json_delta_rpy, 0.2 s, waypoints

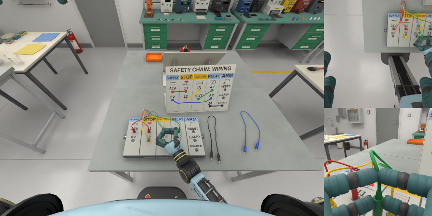R 408 -2 974, 86 50 0, 50 -86 0, 0, tips 19 -6 108, 19 7 107, -19 11 108, -19 -11 108. L 468 272 1468, 0 0 -100, 0 -100 0, 112, tips 19 66 131, 19 -66 131, -19 -66 131, -19 66 131. Base. Head 0 53. Camera 127 1 1524, 61 0 -80, 0 -100 0

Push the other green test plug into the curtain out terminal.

{"right": {"position": {"x": -4.9, "y": 0.1, "z": -5.6}, "rotation": {"roll": 0.0, "pitch": 0.1, "yaw": 0.0}, "thumb": {"thumb_x": 0.0, "thumb_y": 6.0, "thumb_z": -4.5}, "index": {"index_x": 0.0, "index_y": -7.7, "index_z": -5.6}, "middle": {"middle_x": 0.0, "middle_y": -9.8, "middle_z": -6.9}, "ring": {"ring_x": 0.0, "ring_y": 9.9, "ring_z": -7.0}}, "left": {"position": {"x": 0.3, "y": -0.3, "z": 0.3}, "rotation": {"roll": 0.0, "pitch": -0.1, "yaw": 0.0}}, "base": {"forward": -0.3, "left": 0.2, "turn_left": 0.0}, "head": {"pan": 0.3, "tilt": -0.4}}
